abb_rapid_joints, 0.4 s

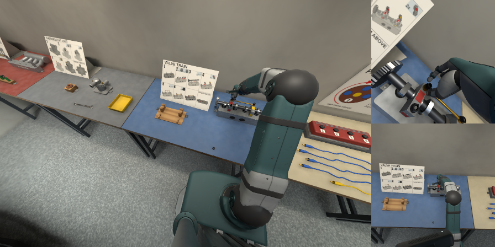R joints -1 38 96 7 0, 700 32 147, 4 0 -100, 100 2 4, 6, tips 8 31 125, 24 60 125, 6 44 69. Torso joints 702. Base. Camera 7 191 780, 52 14 -84, 26 -97 0
MoveAbsJ [-1.5,38.0,96.0,6.9,0.1], vmax, fine, tool0;
g_MoveTo 6.2;
Set_thumb [8.2,31.2,124.8];
Set_index [23.7,60.4,125.2];
Set_middle [6.4,44.3,69.0];
Set_torso [702.1];
Set_base [0.0,0.0,0.0];

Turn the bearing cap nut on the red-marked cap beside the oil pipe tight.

g_MoveTo 0.0;
Set_thumb [12.6,46.6,122.6];
Set_index [22.1,44.8,121.6];
Set_middle [6.4,44.2,68.1];
